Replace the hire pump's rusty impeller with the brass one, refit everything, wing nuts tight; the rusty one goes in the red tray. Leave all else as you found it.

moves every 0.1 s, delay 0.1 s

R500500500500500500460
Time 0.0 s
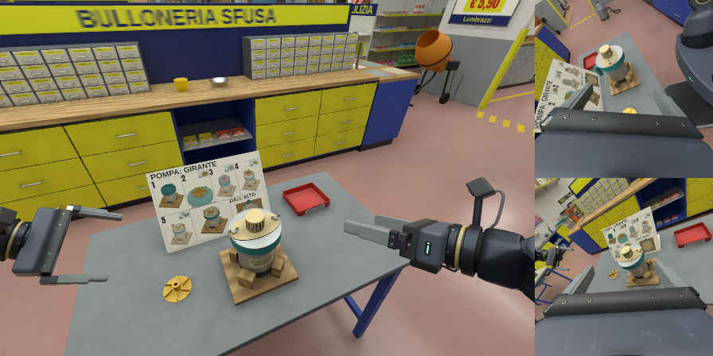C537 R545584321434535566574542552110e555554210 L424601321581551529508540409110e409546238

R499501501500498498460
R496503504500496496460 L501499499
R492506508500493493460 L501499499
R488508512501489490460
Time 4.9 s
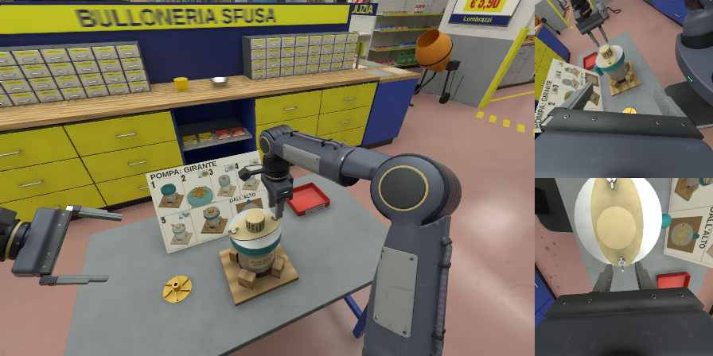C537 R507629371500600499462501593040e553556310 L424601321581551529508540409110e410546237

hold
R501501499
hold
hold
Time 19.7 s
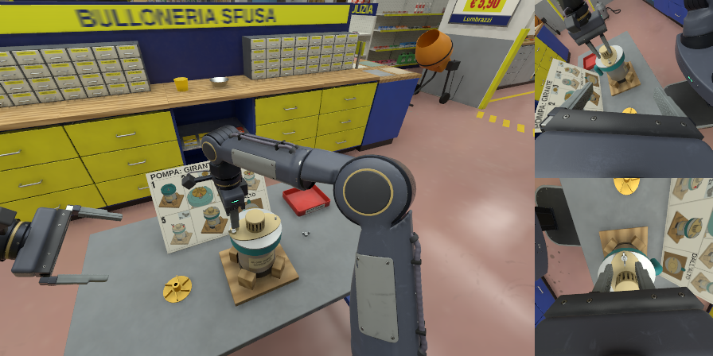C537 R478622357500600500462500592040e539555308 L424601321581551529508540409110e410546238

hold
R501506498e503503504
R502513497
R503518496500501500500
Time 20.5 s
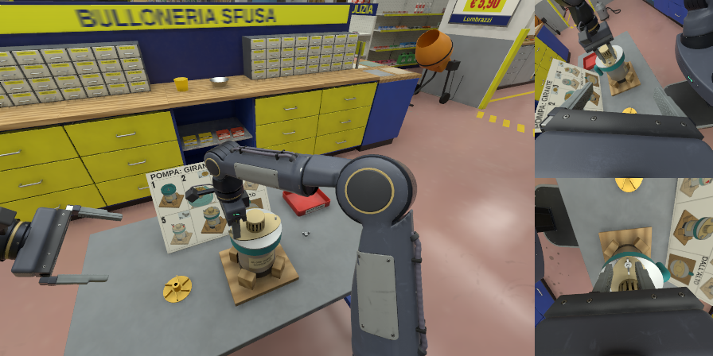C537 R478631355500600500462500593040e540555309 L424601321581551529508540409110e410546238

R501501499
hold
hold
R493499492
R487499485
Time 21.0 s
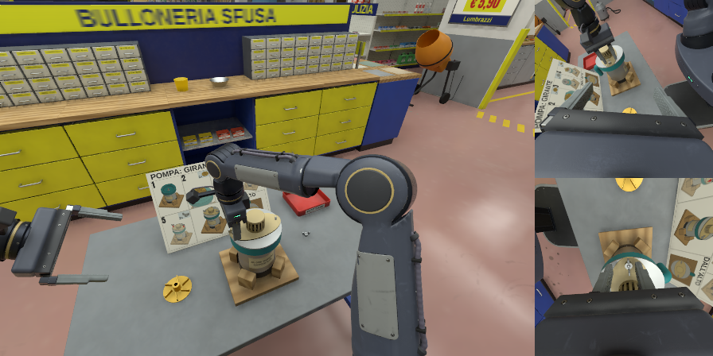C537 R478631355500600500462500593040e539555309 L424601321581551529508540409110e410546237

R493499481
R505499482
R516499486
R523498494
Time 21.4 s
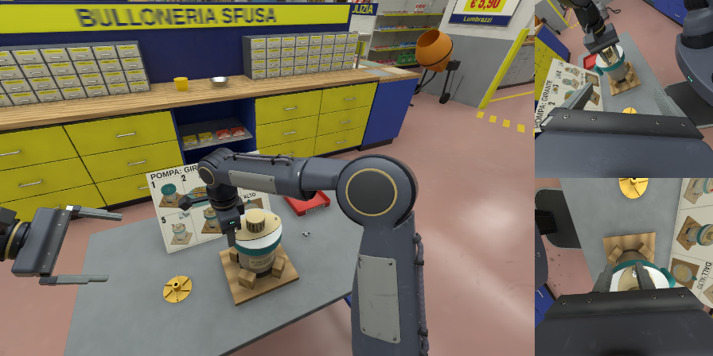C537 R476632349500600501462499593041e540554307 L424602321581551529508540409110e410546237

R524499506499500500500
R521499514
R510499519
R497499519
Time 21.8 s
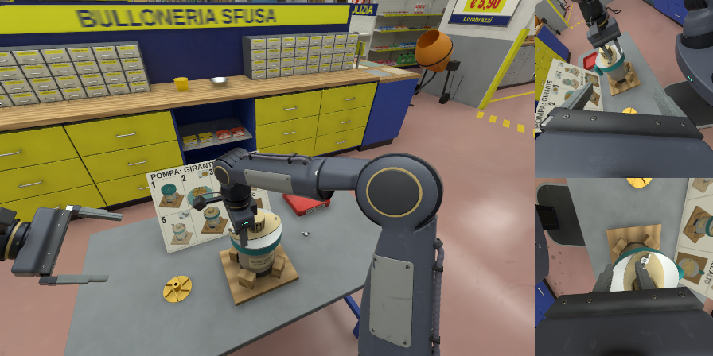C537 R485631351500600500462500592040e545553306 L424601321581551529508540409110e410546238

R486500512
R480500502
R478499492
R480499485
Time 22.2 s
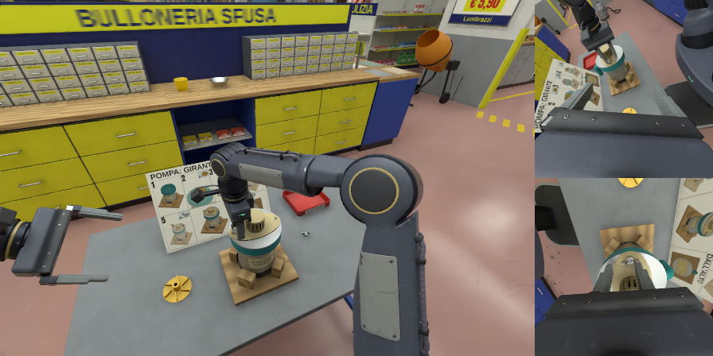C537 R479631355500600499462501593040e539555309 L424601321581551529508540409110e410546237

R491499480e501497496
R505499480
R516499487
R522499496
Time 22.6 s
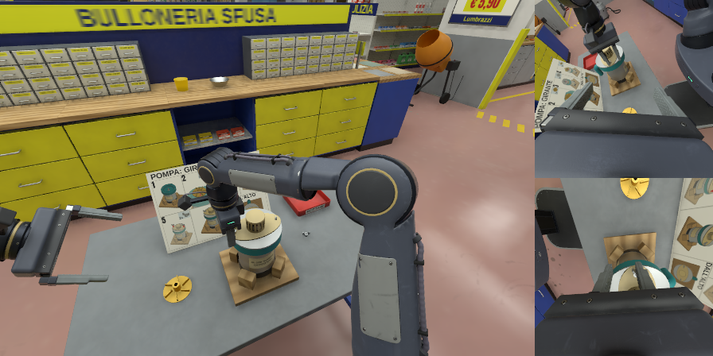C537 R476631349500600500462500593041e540554307 L424601321581551529508540409110e410546237

R524499506
R522499513
R511500518
R498499519
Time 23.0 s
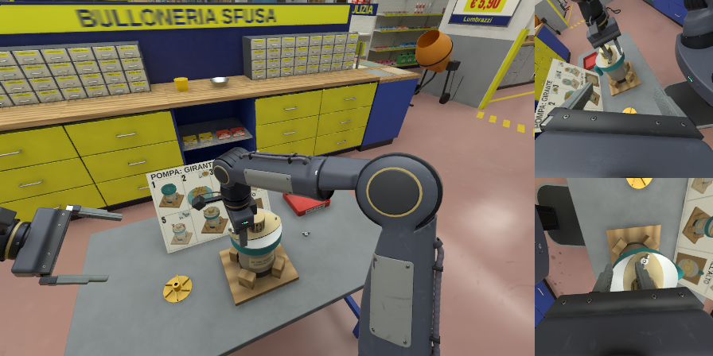C537 R485631351500600500462500592040e545553306 L424601321581551529508540409110e410546238

R487500512
R480500503
R478499492
R480499485
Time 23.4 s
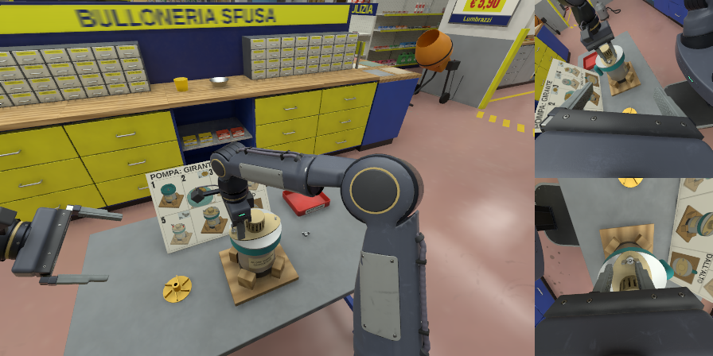C537 R479631355501600500462501593040e539555309 L424601321581551529508540409110e410546237

R491499480
R505499480
R515498486
R522499495
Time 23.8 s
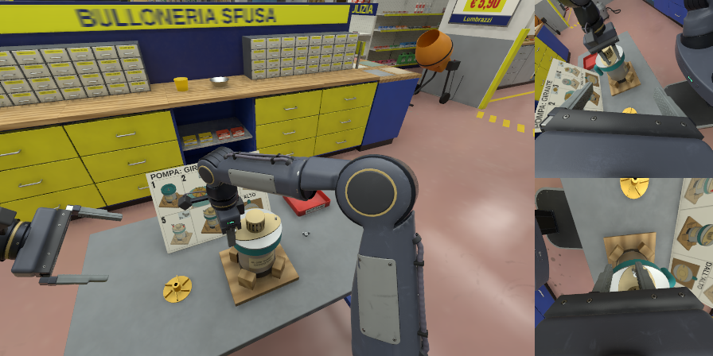C537 R476631349500600500462500593041e540553306 L424601321581551529508540409110e410546237

R524499507e516500500
R522500514
R511499519
R498499518
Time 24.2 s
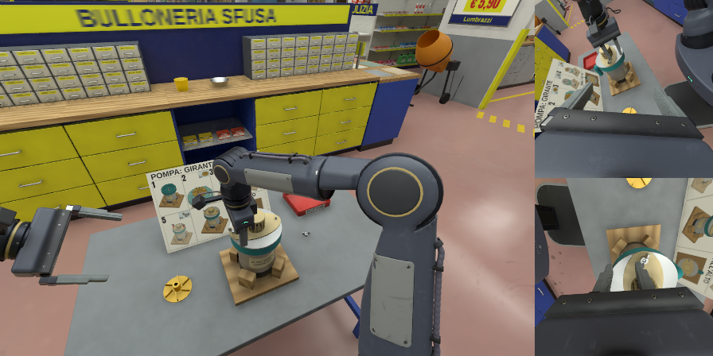C537 R484631350500600500462500592040e546552305 L424601321581551529508540409110e410546238

R487499512
R480500503
R477500493
R479499484
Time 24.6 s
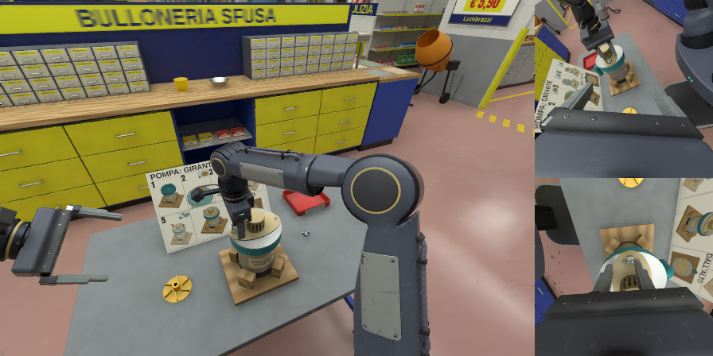C537 R479631355501600500462501593040e539555309 L424601321581551529508540409110e410546237

R490499480
R504499480
R516499486
R523499495
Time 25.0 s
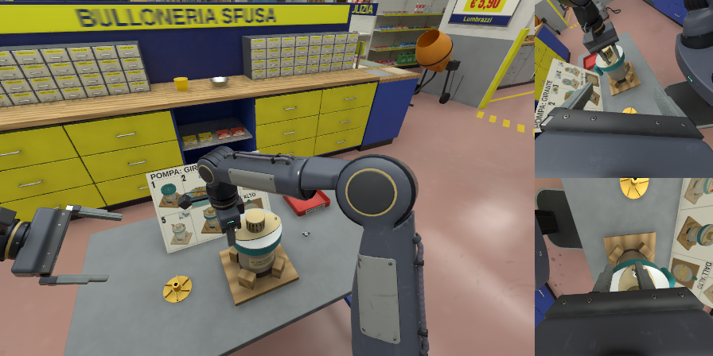C537 R477631348500600500462500592040e541553305 L424601321581551529508540409110e410546237

R524499507
R521499514
R511499518
R498499518
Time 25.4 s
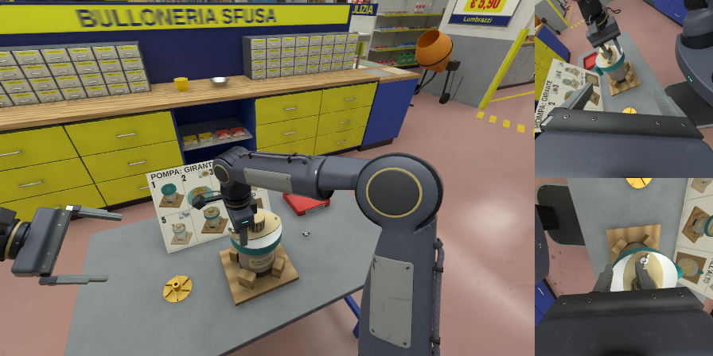C537 R485630351500600500462500592040e545553306 L424601321581551529508540409110e410546238

R486500512
R480500504
R486499498
R493499498
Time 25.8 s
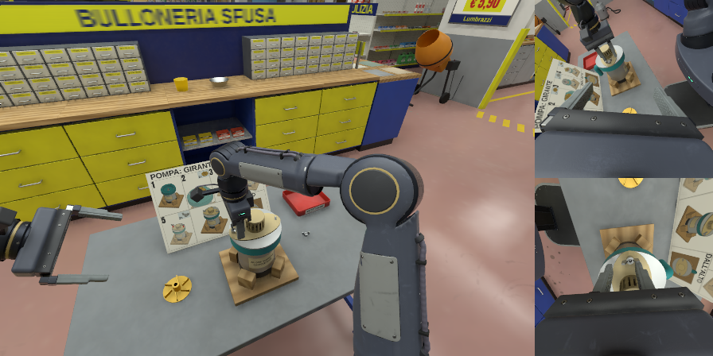C537 R480630355501600499462501593040e540555309 L424601321581551529508540409110e410546238

Re502502503
hold
R501500499
hold
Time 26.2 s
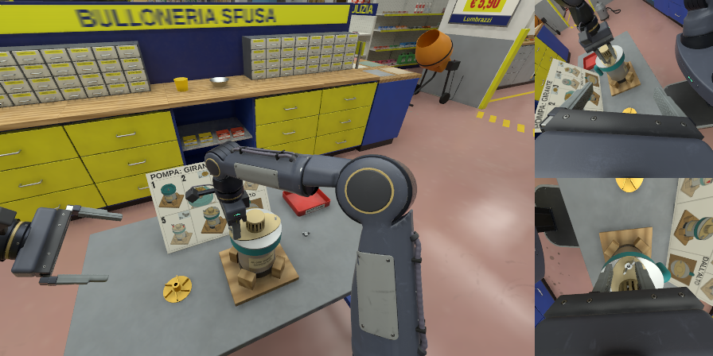C537 R478630355500600500462500593040e540555309 L424601321581551529508540409110e410546237

hold
R499501503500500500496
R498503506500500500484
R499505505
R500505502
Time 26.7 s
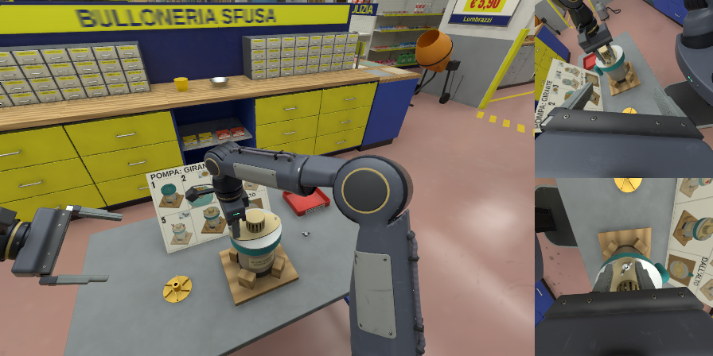C537 R478632357500600500462500593033e539557311 L424601321581551529508540409110e410546238

R501503500
hold
hold
R501499499500500500476
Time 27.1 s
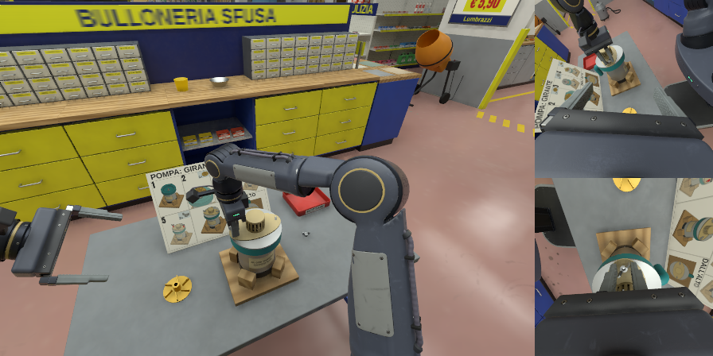C537 R478633357500600500462500593024e539557311 L424601321581551529508540409110e410546237

hold
hold
hold
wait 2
R501499499500478501500
